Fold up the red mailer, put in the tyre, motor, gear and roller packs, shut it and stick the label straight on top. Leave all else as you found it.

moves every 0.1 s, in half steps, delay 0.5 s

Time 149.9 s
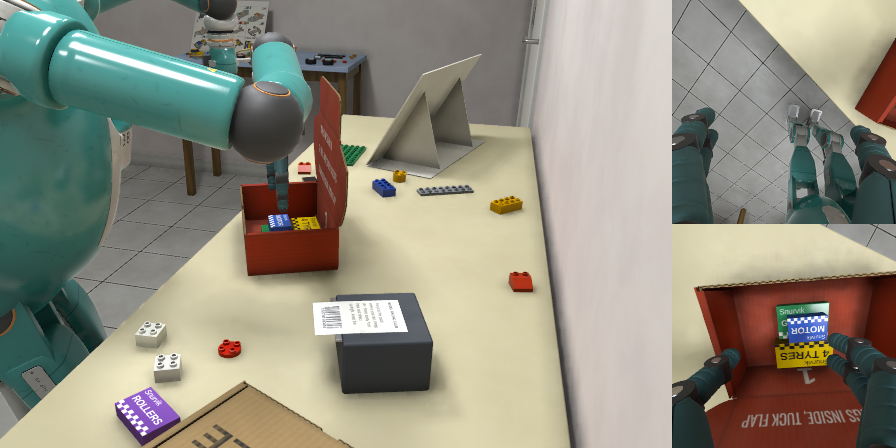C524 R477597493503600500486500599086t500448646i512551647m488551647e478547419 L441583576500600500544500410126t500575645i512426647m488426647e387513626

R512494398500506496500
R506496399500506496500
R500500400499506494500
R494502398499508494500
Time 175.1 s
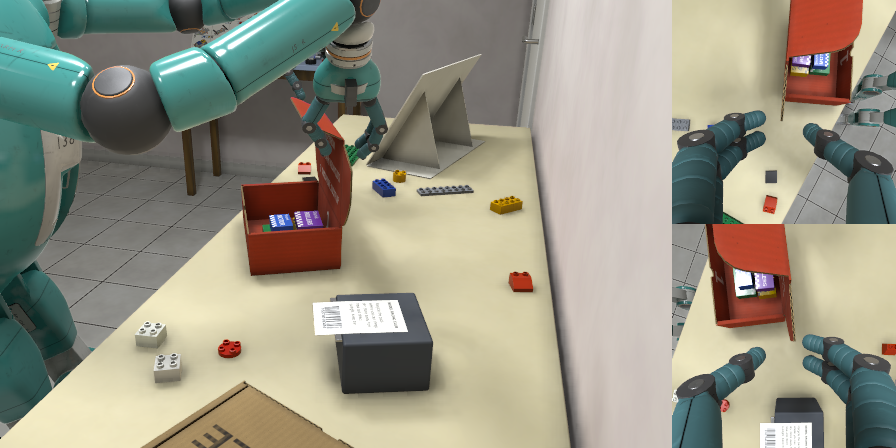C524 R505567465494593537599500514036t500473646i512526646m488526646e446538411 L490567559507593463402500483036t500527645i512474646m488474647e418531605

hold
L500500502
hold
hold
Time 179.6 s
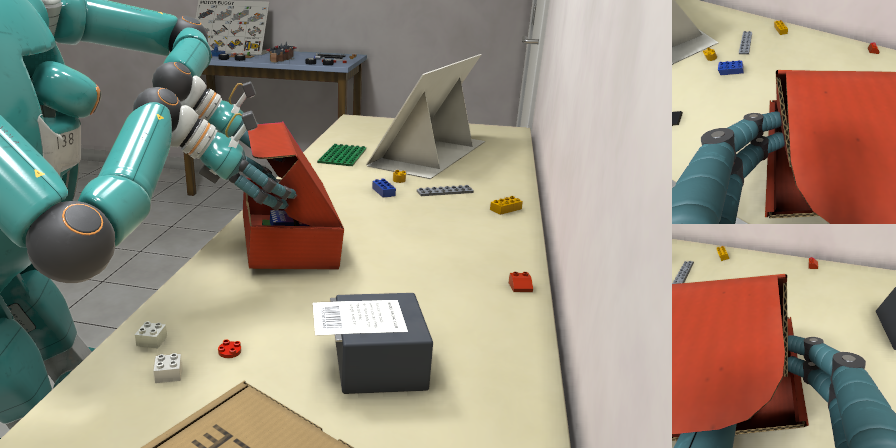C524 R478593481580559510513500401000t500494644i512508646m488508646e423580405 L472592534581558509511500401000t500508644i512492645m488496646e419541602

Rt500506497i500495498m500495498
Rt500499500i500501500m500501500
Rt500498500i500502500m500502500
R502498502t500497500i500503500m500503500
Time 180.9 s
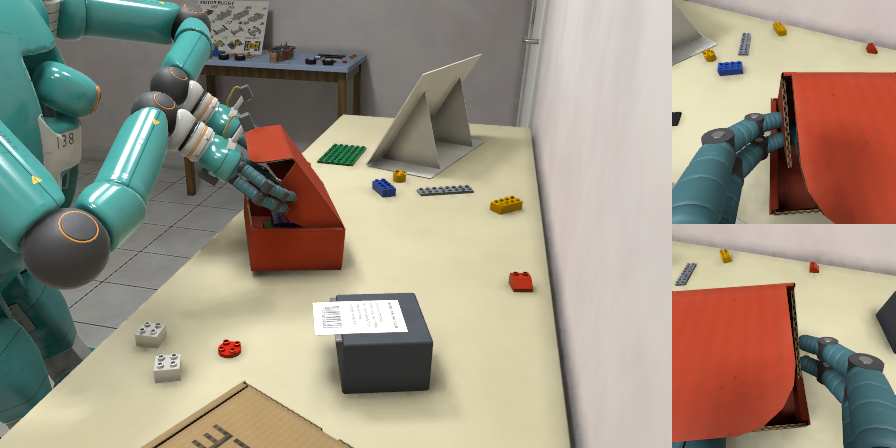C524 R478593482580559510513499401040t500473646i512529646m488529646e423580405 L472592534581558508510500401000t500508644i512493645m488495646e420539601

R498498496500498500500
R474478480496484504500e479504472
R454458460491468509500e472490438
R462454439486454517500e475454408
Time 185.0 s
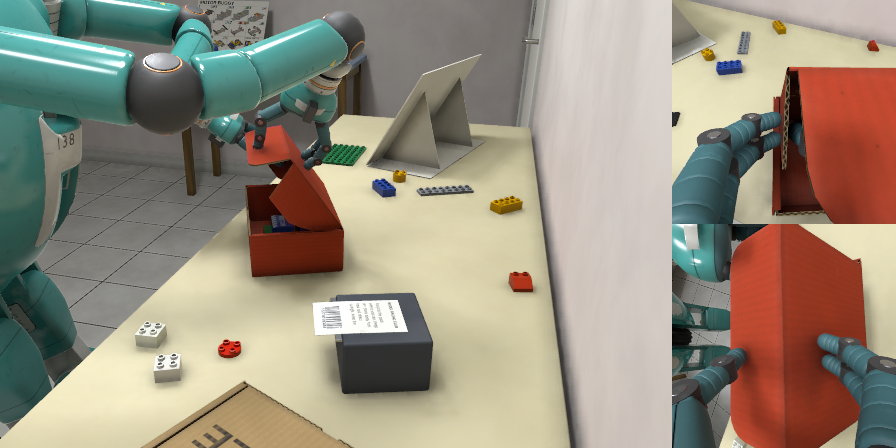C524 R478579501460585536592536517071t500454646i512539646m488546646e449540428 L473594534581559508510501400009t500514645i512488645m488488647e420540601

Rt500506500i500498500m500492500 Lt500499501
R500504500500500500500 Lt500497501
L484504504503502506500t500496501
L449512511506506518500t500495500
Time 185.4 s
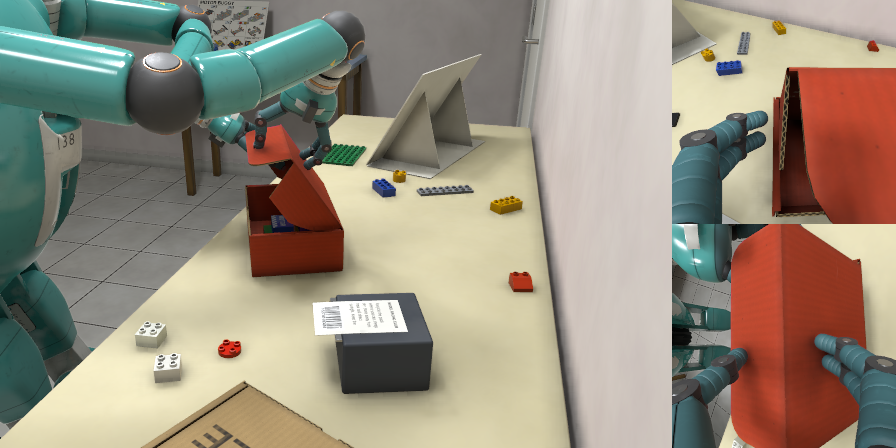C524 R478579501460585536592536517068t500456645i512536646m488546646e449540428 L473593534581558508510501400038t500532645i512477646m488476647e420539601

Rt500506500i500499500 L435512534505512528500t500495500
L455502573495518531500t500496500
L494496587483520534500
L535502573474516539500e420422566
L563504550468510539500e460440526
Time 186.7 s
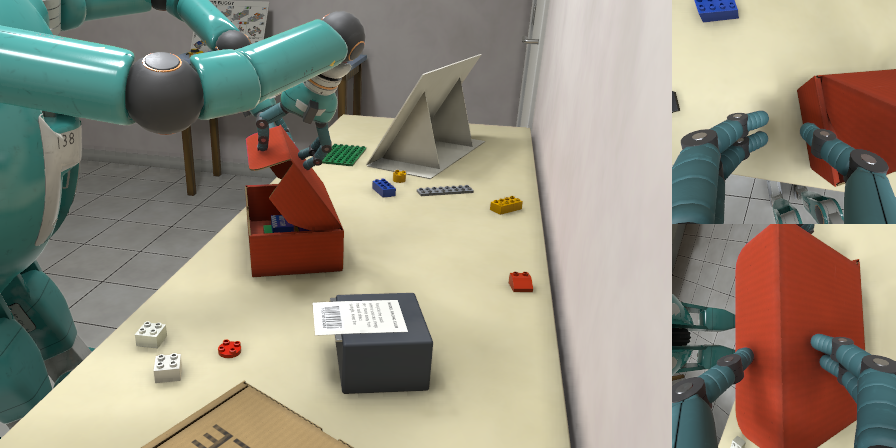C524 R479580501461585536592536517061t500461646i512534646m488544646e449540429 L479597557540588474495474404031t500525646i512477646m488477647e404522618

Rt500503500i500498500m500494500 L547542425493502511500
L532528411497502508500
L519514404501502506500
L510506397500502504500
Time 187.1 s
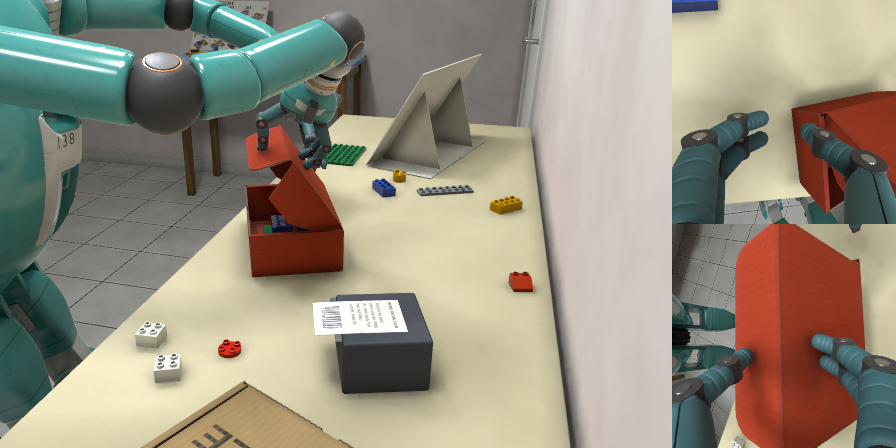C524 R479580501461585536592536517062t500460645i512535646m488543646e449540428 L494605554520588458498457410030t500524646i512477646m488477647e418536604

Rt500501500i500501500m500496500 L508506397500502504500
Rt500499500m500497500 L502508401501504506500
Rt500498500i500502500 L497506408501504508500
Ri500502500m500498500 L494504438501504508500
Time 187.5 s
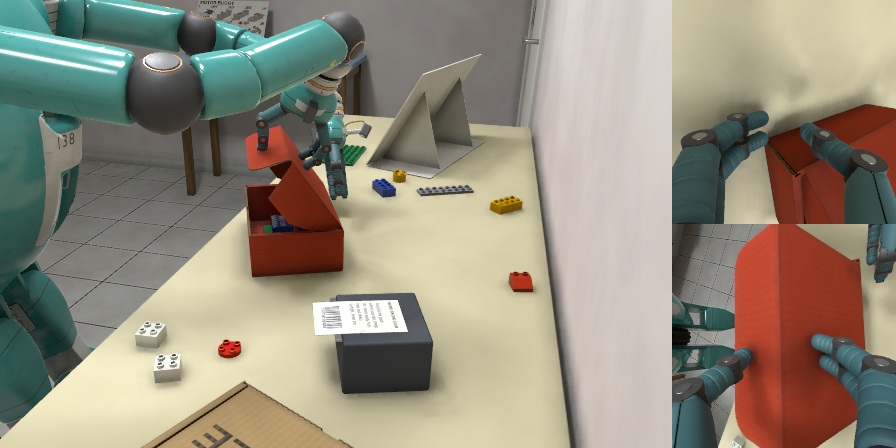C524 R479580501461585535592536517061t500461645i512534646m488543646e449540429 L503613536511588453499453412030t500524646i512477646m488477647e429543584

Rt500499500i500501500m500497500
Rt500502500i500499500m500496500
Rt500504500i500498500m500495500 L500500502
hold
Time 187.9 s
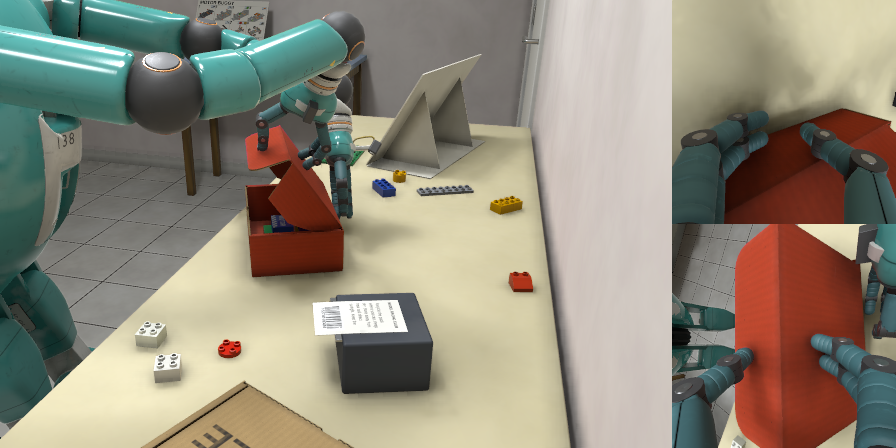C524 R479580501461585536592536517061t500461645i512535646m488543646e449540429 L504615512505588453499453412030t500524646i512477646m488477647e434544566

R496506496503502488500m500495500 Lm500501500
R491514495505504471500
R491516495505504469500t500505500i500496500m500492500
R496512496504502478500t500505500i500495500m500493500
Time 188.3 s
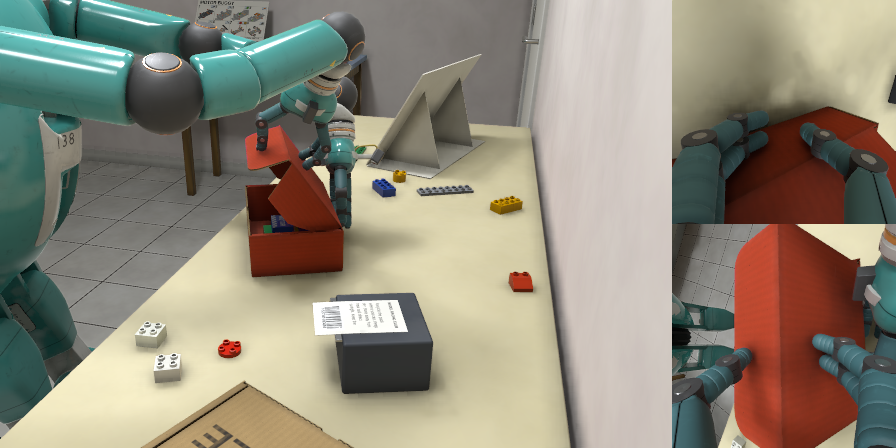C524 R479580501461585535592536517061t500460645i512535646m488543646e449540429 L503615509503588453499453412031t500524646i512477646m488477647e434544562

R498510498504500480500t500505499
R498512498504500480500t500505499i500495499m500493499
R496516496505502471500t500505499i500496499m500493499
R492524497506502461500m500493500
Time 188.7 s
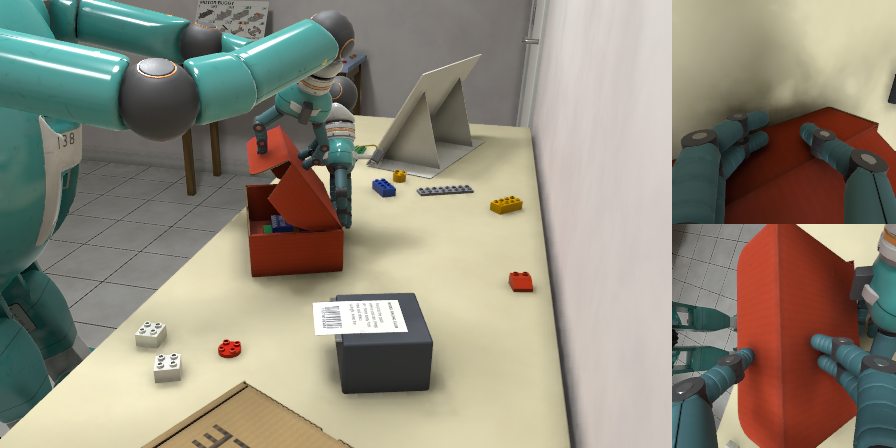C524 R478582500475589538597521516056t500463645i512533647m488540646e447543420 L503615509503588453499453412030t500524646i512477646m488477647e434544562

R485528495508500455500t500504500i500497500m500494500
R483532496508500453500i500497500
R485532495506500459500t500503500i500497500m500496500
R487528495505500469500t500503500i500496500m500496500 Lm500500499
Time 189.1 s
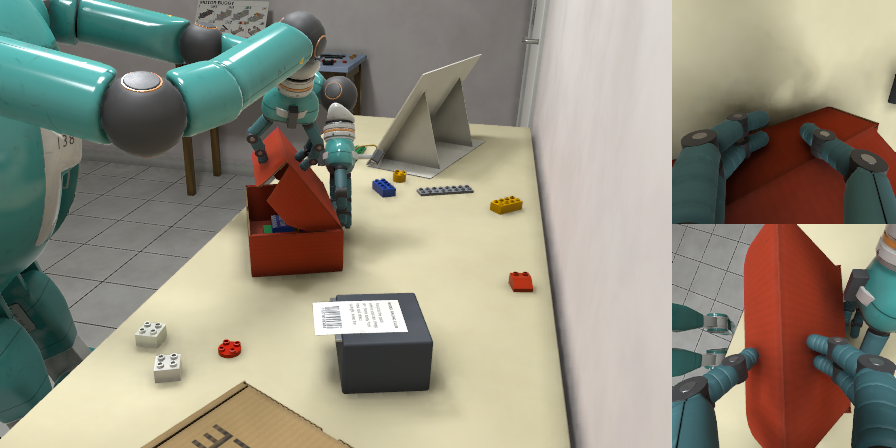C524 R477583500491591541599503516047t500468645i512528646m488535646e445545413 L503615509503588453499453412030t500524646i512477646m488477647e434544562

R487528495503500474500i500497500
R487530495504502476500t500501501i500498500m500498500
R483532496502502484500t500500501i500499500m500499500
R482536496t500499501 L500500500
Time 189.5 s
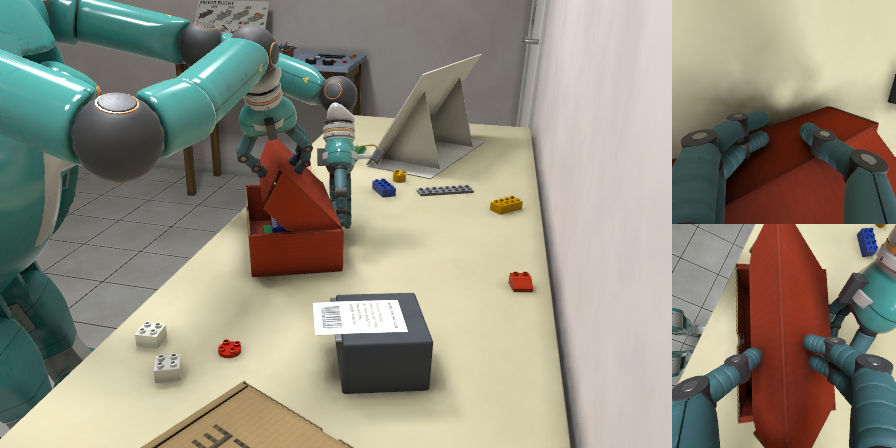C524 R475588500517587546595474515041t500471644i512526646m488531646e440550403 L503615509503588453499453412030t500524646i512477646m488477647e434545562

R488530497i500499500m500499500 L500500500
R494516499i500499500
Rt500501499i500500501m500498500 Lm500500501
hold
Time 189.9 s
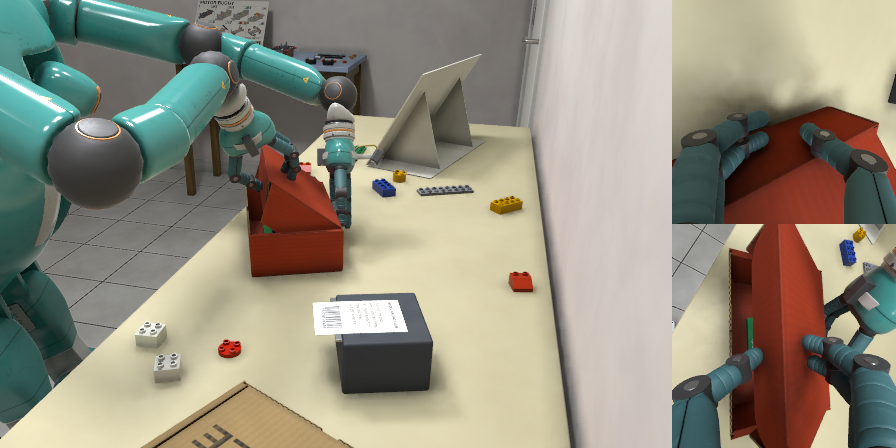C524 R472593499533581548589456514040t500471645i512525646m488530647e436555399 L503615509503588453499453412030t500524646i512477646m488477646e434545562

Ri500499500
Rt500502500
R504506500
hold
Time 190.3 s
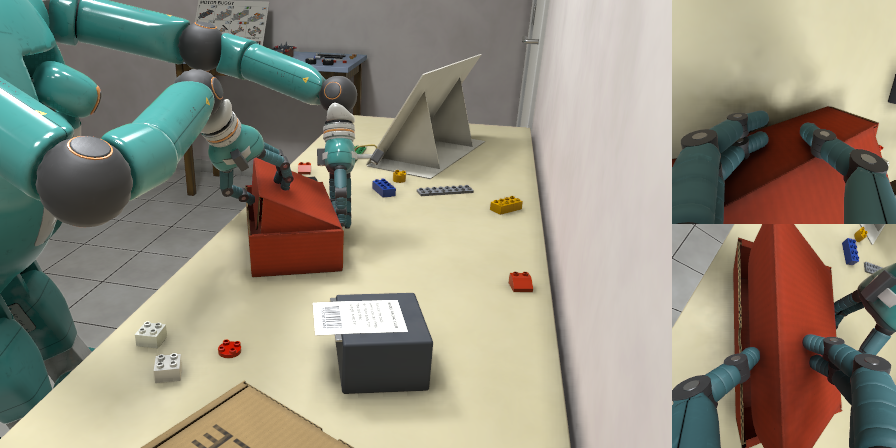C524 R469597499534580548588454514046t500467646i512527647m488533647e434557398 L503615509503588453499453412030t500524646i512477646m488477646e434544562

R502508500498500504500
R502512498497500510500
R502512498497500510500
R502508500 Lm500500499
hold
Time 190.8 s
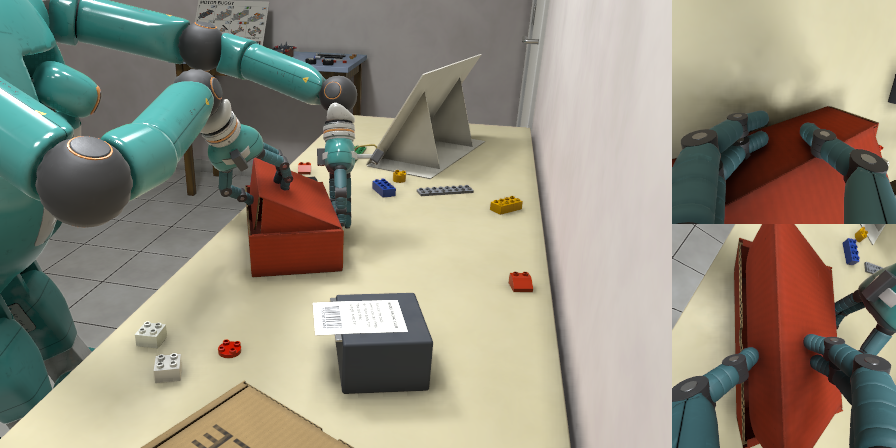C524 R469597499534581549588454514047t500466646i512527647m488533647e434557398 L503615509503588453499453412030t500524646i512477646m488477647e434544562

hold
R502510498498502518500t500502500m500498500
R498512498493502533500t500501500i500499500m500499500e516482517
R498514500488502539500t500498500i500501500m500501500 Lm500501500
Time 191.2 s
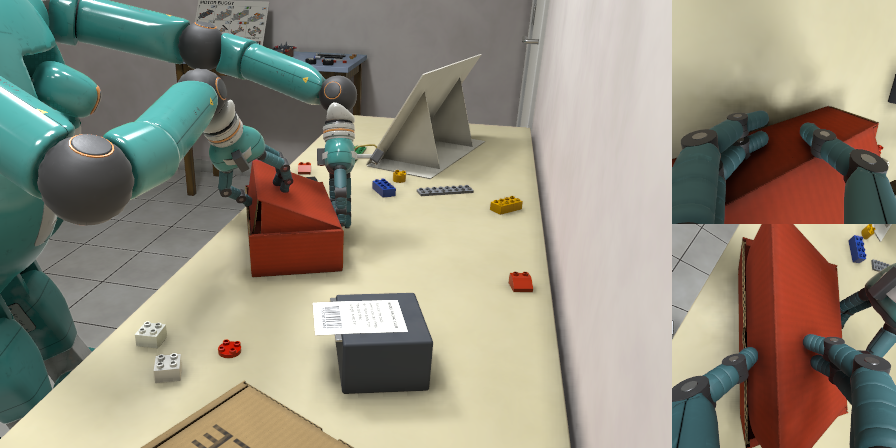C524 R469597499530582548590458515048t500466646i512526647m488534647e435557399 L503615509503588453499453412030t500524646i512477646m488477647e434544562

R496516500482502538500t500496500i500503500m500501500
R496518500479502534500t500495500i500505500m500503500
R498518500477502530500t500494500i500508500m500504500
R498516500474502527500t500488500i500518500m500512500 Lm500500501
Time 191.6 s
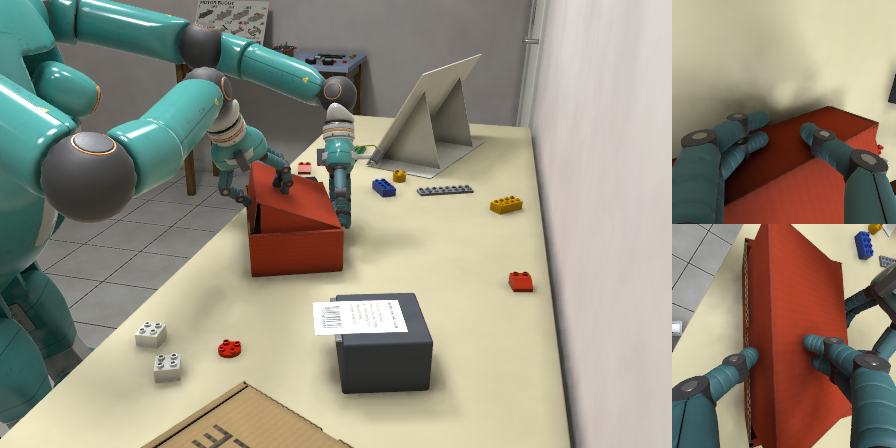C524 R468598499522586546594468515047t500467646i512526647m488536647e436555400 L503615509503588453499453412030t500524646i512477646m488477646e434544562

R500512500476502522500t500491500m500513501
R500514500480502520500m500514501
R500514500485500515500m500512500
Rm500510500
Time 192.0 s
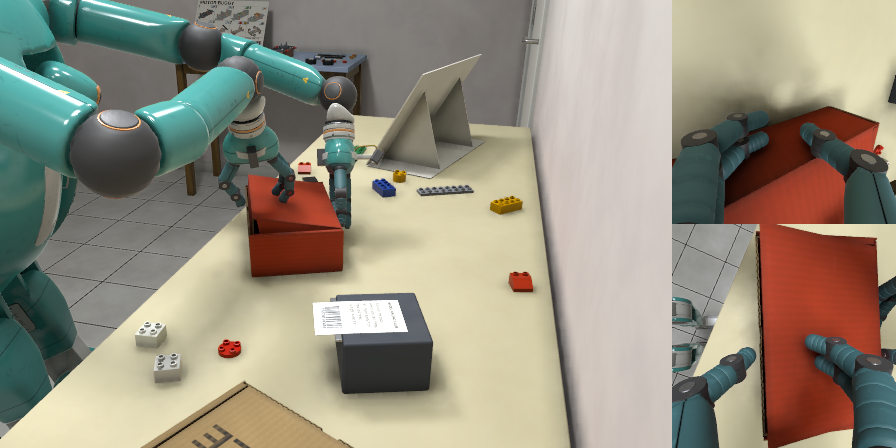C524 R467601499501594534598493516056t500462646i512530647m488539646e442552409 L503615509503588453499453412030t500524646i512477646m488477646e434544562

R502506498496500504500
Rm500509500
hold
R504500496t500503500i500496500m500501500 L502498502t500497499i500503500m500503499
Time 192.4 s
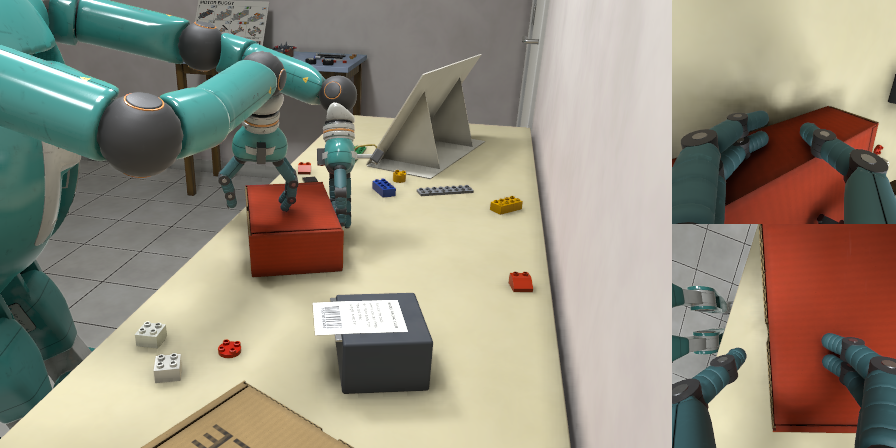C524 R466602499489597520598508516076t500453646i512545647m488548647e445550418 L503615509503588453499453412030t500524646i512477646m488477647e434544562

R509468485500502498500t500511500i500488500m500490500 L507476513500498500500t500495499i500502500m500504499
R513432473501500490500m500489500 L509452527t500490497i500506499m500508498
R523430448504500478500t500511500i500488500m500489500 L497440534504496500500t500486495i500510497m500512496
R532452420505500467500t500511500i500488500m500488500 L479444532508496499500m500510497
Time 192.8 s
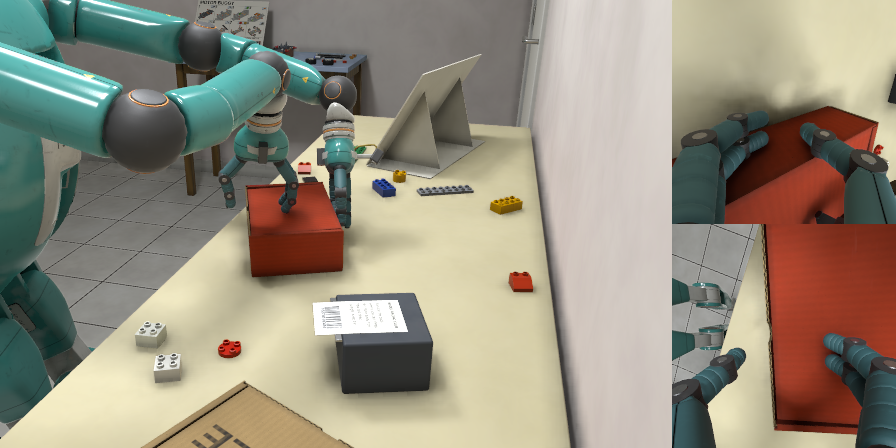C524 R466602499488597519598509516077t500453646i512546647m488549647e445549419 L503615509503588453499453412030t500524646i512477646m488477647e434544562

R537470406504502463500t500512500i500488500m500488500 L465448530510494501500t500506502i500498501m500496501
R537476402504500461500t500506500i500494500m500488500e456474398 L456450526510494501500t500510504m500492503
R528486399504500459500t500503500 L452456527512492501500
R520494398504502459500t500508498i500494499m500495499 L450458525512492501500e481444552
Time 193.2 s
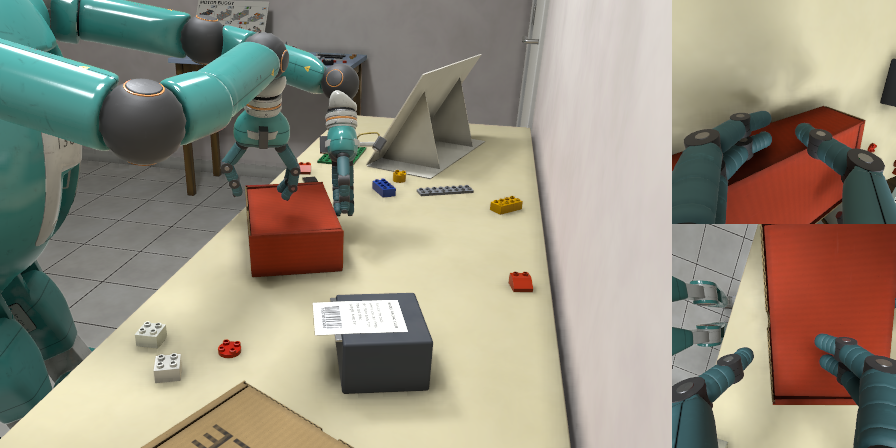C524 R469592493496598520599501516057t500464646i512535647m488541647e445544412 L504606514504589454501454411015t500516643i512482645m488484645e434539569

R512500394506502461500t500503500i500498500m500496500 L448458523512492501500e478442544
R506506393506500461500t500505498i500496499m500496499 L448458523512494501500
R502510393506500461500t500499500i500501500m500497500 L448460525512494501500
R502512393506502461500m500498500 L450460525512492501500
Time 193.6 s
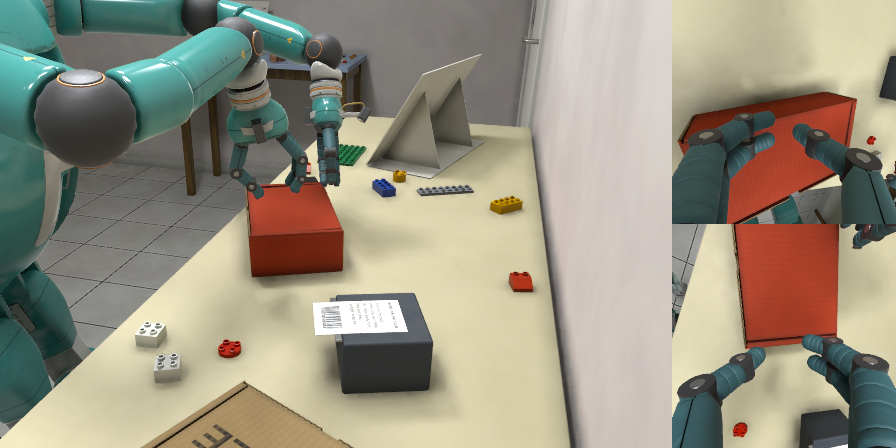C524 R477586472524594523595472515037t500473646i512525647m488528647e435539389 L496596520507592462505461408021t500520645i512482646m488481646e431529584

R502510391506502461500i500501500 L450458525512492501500
R502510397506500461500 L454460523512494501500
R501510409507500465500 L471476515508496501500
R501508424505500471500 L490492505
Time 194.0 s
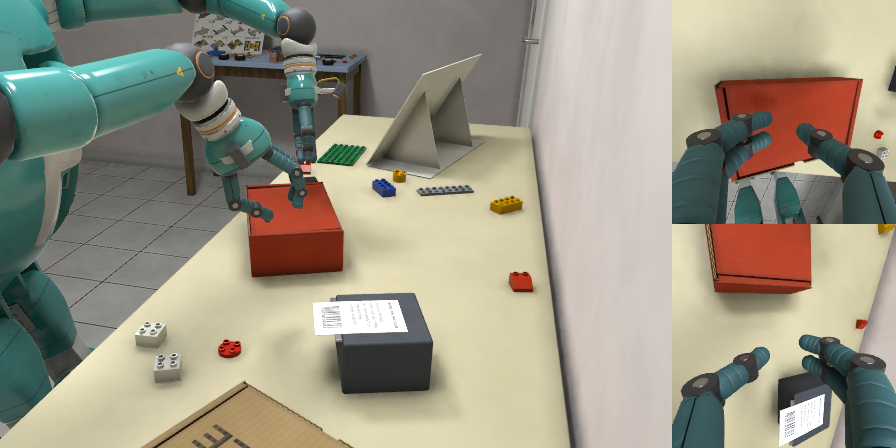C524 R479587449551582527582445512028t500478645i512522646m488524646e414534368 L485587526509595471510470405023t500521645i512481646m488480647e426517593

R501508430503500474500t500499500e454478486
R502508434504500476500e459492490 Le500498500
R500508436504500476500e457512488 Le502502500
R500512438504500478500
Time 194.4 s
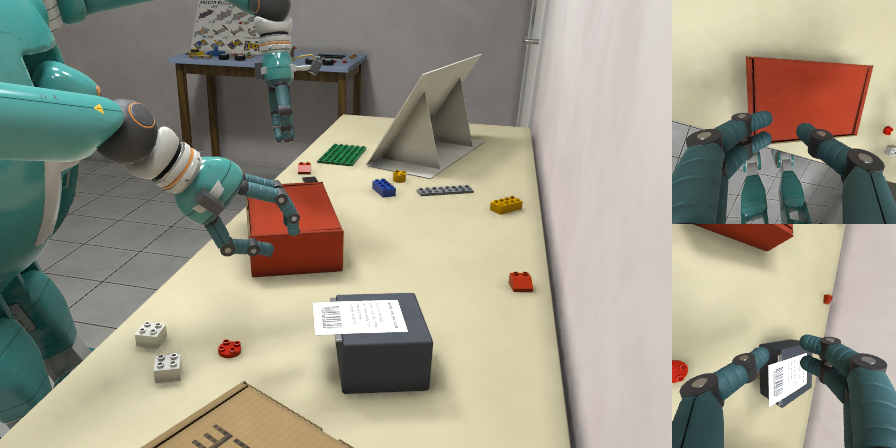C524 R480588427572563530564424508030t500477645i512523646m488523647e392524358 L476579530511597479515477404023t500521645i512481646m488480647e421509598

R501504452502502482500
R497504474
L500502500
hold
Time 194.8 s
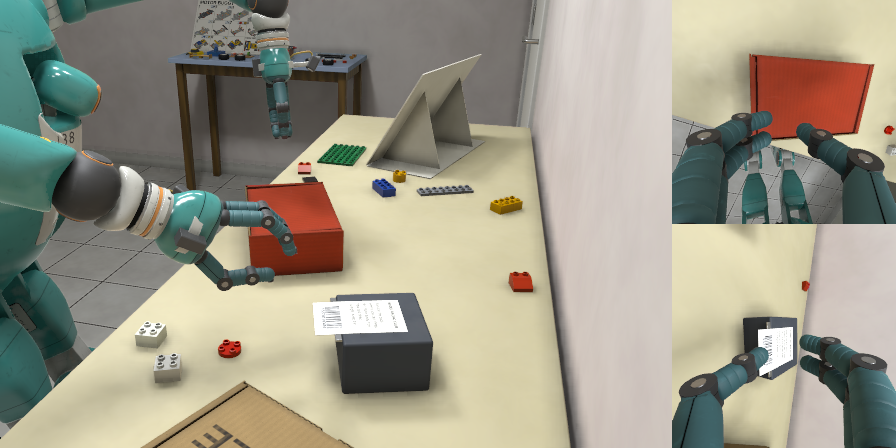C524 R480590411583546532547412506030t500476645i512523646m488523647e383522355 L475579530510597479515478404023t500521645i512481646m488480647e421509598

hold
hold
hold
R498500500 L500498498
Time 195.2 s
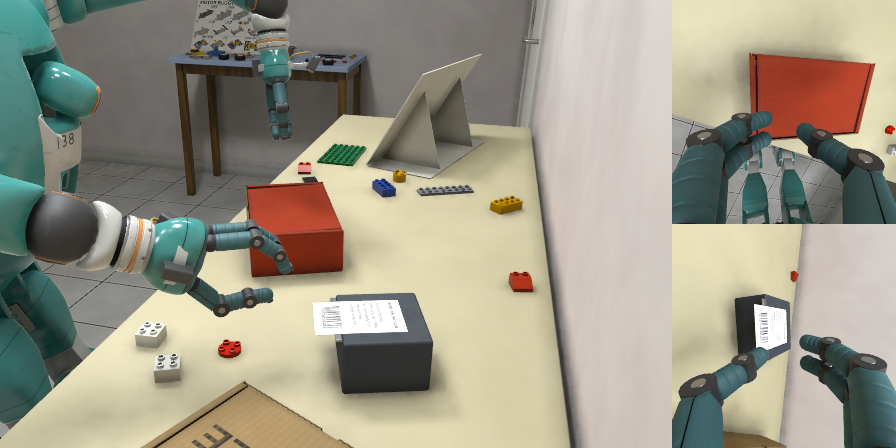C524 R480590406585541532542409505030t500476645i512523646m488523647e376527354 L476579530511597479515478404023t500521645i512481646m488480647e421509598

hold
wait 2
R504520502501500488500
R508540503502500476500
R511550505503500472500
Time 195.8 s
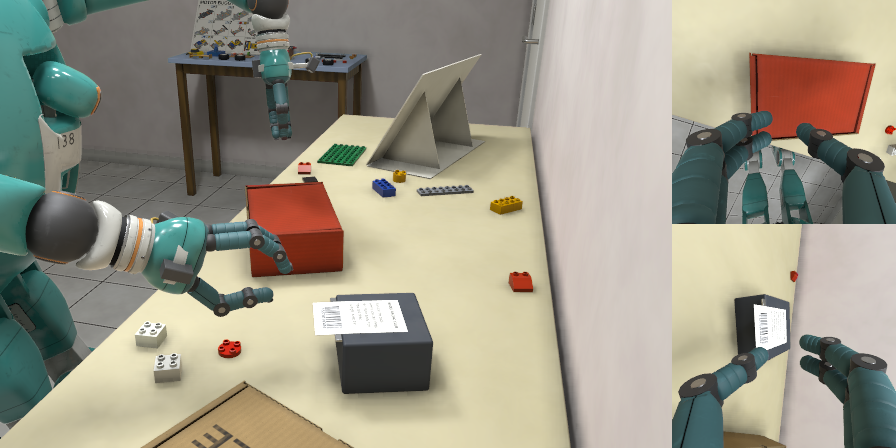C524 R480590407585541532542409505030t500476645i512523646m488523647e376527354 L476579530511597479515478404023t500521645i512481646m488480647e421509598

R511548507503500472500e446664543
R511544507502500476500
R511536507500500480500
R513536505500500484500
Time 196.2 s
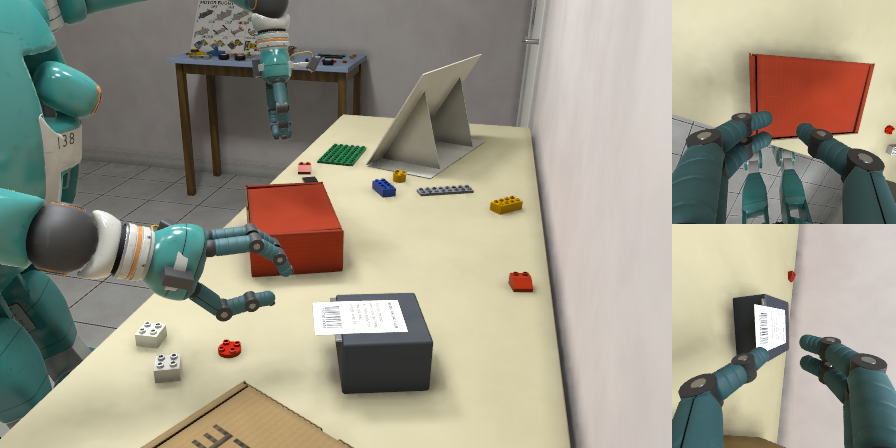C524 R481595407589531532531405504030t500476645i512523646m488523647e372541354 L476579530510597479515478404023t500521645i512481646m488480647e421509598

R523532508501500486500
R534526515501502490500
R542514518
R542508516500500498500
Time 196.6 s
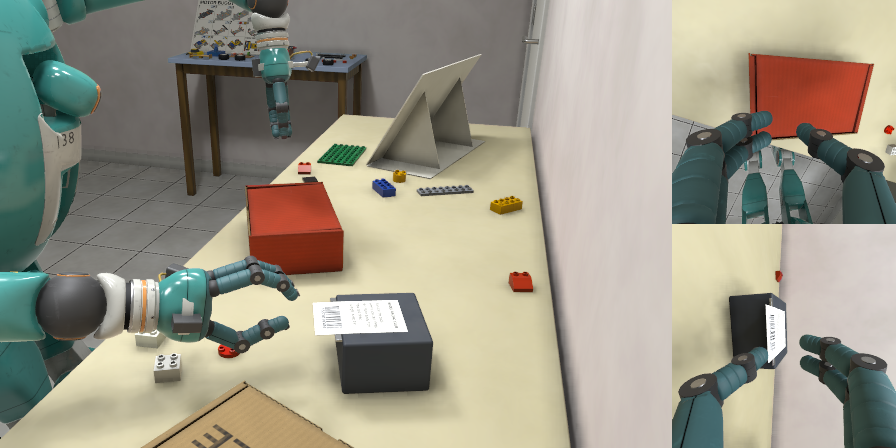C524 R484603408593516533516401503030t500476645i512523646m488523647e361574366 L476578530511597479515478404023t500521645i512481646m488480647e421509598

R523504508
R506502503
hold
hold
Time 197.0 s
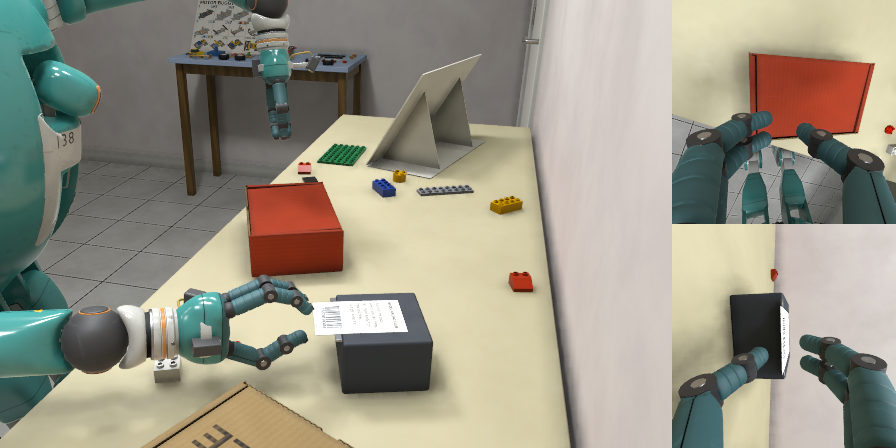C524 R490608411594509532509400503030t500476645i512523646m488523647e362593383 L476578530511597479515478404023t500521645i512481646m488480647e421509598

Rt500504500i500496500m500495500
hold
Rt500504500i500496500m500495500
Rt500504500i500496500m500495500
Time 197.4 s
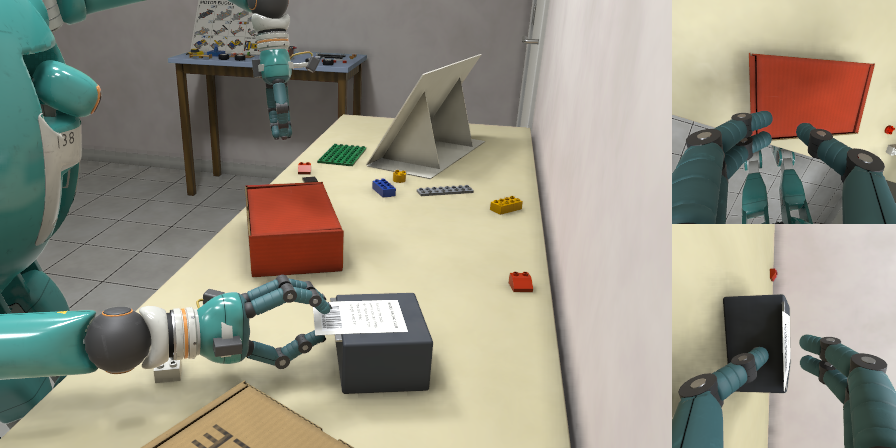C524 R493608412594509532508400503030t500476645i512523646m488523647e365594384 L476578530511597479515478404023t500521645i512481646m488480647e421509598

Rt500504500i500496500m500495500
Rt500504500i500496500m500495500
Rt500504500i500496500m500495500
Rt500504500i500496500m500495500
Rt500504500i500496500m500495500
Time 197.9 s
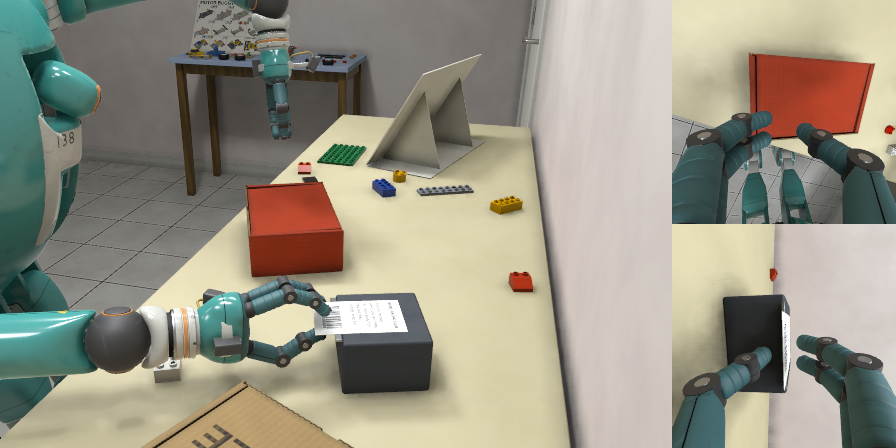C524 R493608412594509532508400503022t500480645i512519646m488519647e365594384 L476579530511597479515478404023t500521645i512481646m488480647e421509598

Rt500504500i500496500m500495500
Rt500504500i500496500m500495500
Rt500504500i500496500m500495500
Rt500504500i500496500m500496500
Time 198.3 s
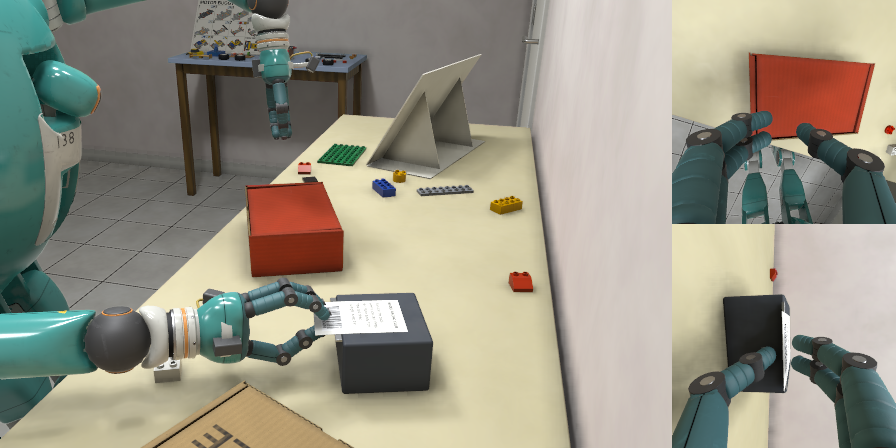C524 R493608412594509532508400503013t500484645i512515646m488513647e365594384 L476579530511597479515478404023t500521645i512481646m488480647e421509598

Rt500504500i500495500m500499499
Rt500504500i500495500m500500499
Rt500503499i500498499m500495498
Rt500508496i500495497m500490497
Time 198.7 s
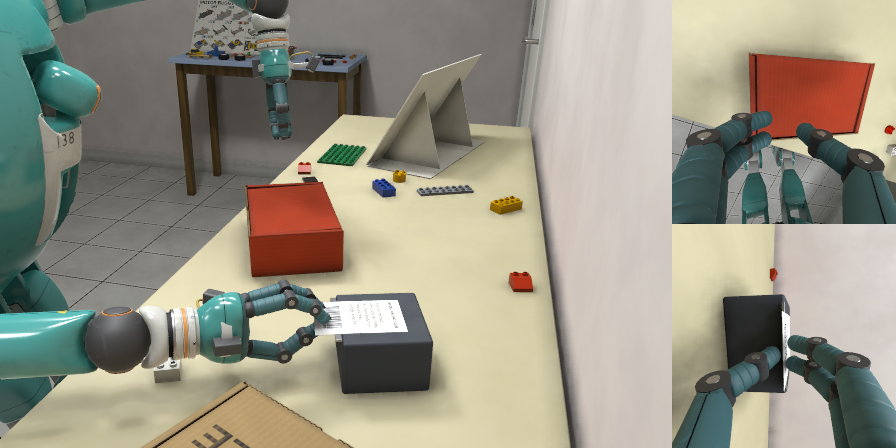C524 R493608412594509532508400503003t500489645i512511646m488508647e365594384 L476579530511597479515478404023t500521645i512481646m488480647e421509598

Rt500513492i500490494m500486494
Rt500514492i500489495m500486494
Rt500515492
Rm500486494
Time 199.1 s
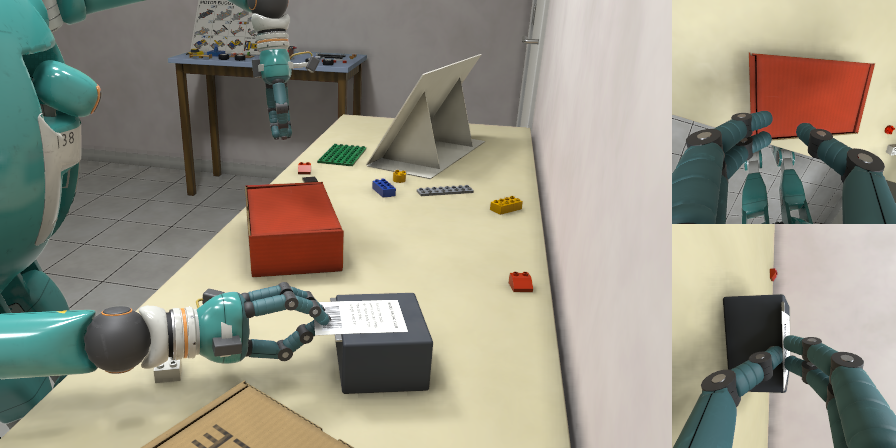C524 R493608412594509532508400503000t500492646i512507647m488507647e365594384 L476579530511597479515478404023t500521645i512481646m488480647e421509598

Rt500514493
hold
hold
hold
